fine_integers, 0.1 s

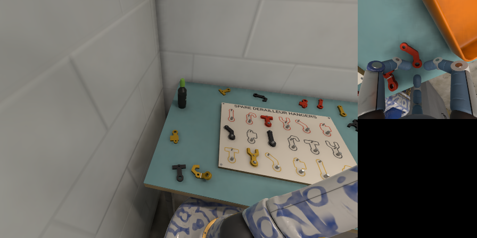R 108 -562 1003, 1 0 -100, -96 -27 -1, 29, tips 0 -22 133, 20 11 132, -20 11 133. Base. Camera 19 150 1508, 67 0 -74, -1 -100 0
10819,-56182,100289,-25022,18946,-102,2913,0,-2241,13261,1960,1124,13208,-1980,1105,13271,0,0,0

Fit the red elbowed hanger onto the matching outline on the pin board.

10908,-56166,98821,-25021,18951,-124,2895,0,-2238,13267,1949,1111,13210,-1966,1088,13220,11,2,0
